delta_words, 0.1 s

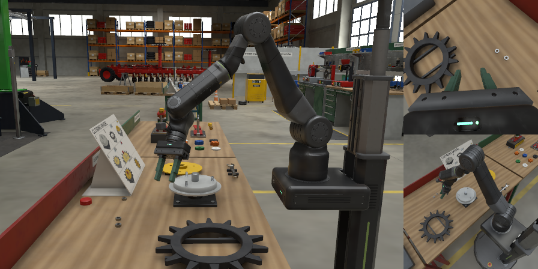R -114 360 1091, -21 82 -53, -87 9 49, 46. Base. Camera 510, 0 19 98, 100 -1 0

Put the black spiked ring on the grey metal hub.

R right 12 down 14 near 50 tipaway 1 ccw 2 tipleft 1 B500500500
